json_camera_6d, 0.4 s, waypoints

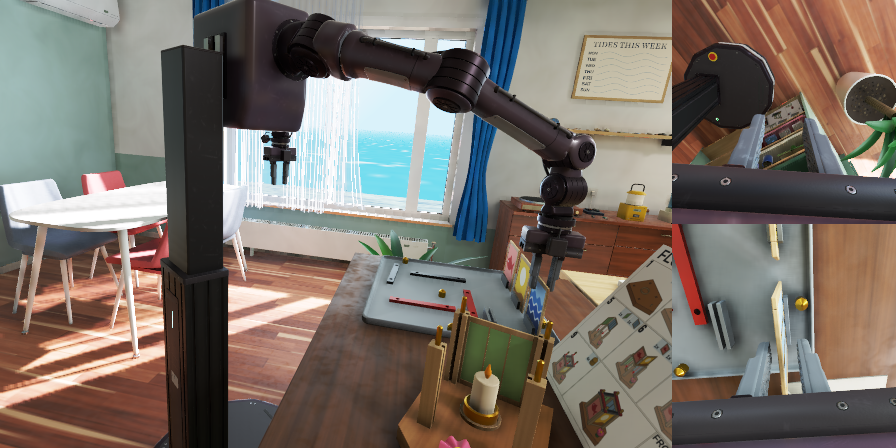R 449 130 832, -7 96 25, 97 13 -19, 24. L -203 -153 1365, -7 97 25, 74 -12 66, 36. Base. Camera 422, 7 -97 -25
{"right": {"position": [0.449, 0.130, 0.832], "rotation": [0.219, -0.231, 0.948, 0.973, 0.125, -0.194], "gripper": 0.024}, "left": {"position": [-0.203, -0.153, 1.365], "rotation": [-0.673, -0.228, 0.704, 0.737, -0.123, 0.665], "gripper": 0.036}, "base": [0.000, 0.000, 0.000]}

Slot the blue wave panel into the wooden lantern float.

{"right": {"position": [0.447, 0.166, 0.842], "rotation": [0.218, -0.231, 0.948, 0.973, 0.123, -0.194], "gripper": 0.024}, "left": {"position": [-0.202, -0.153, 1.365], "rotation": [-0.673, -0.228, 0.704, 0.737, -0.123, 0.665], "gripper": 0.036}, "base": [0.000, 0.000, 0.000]}
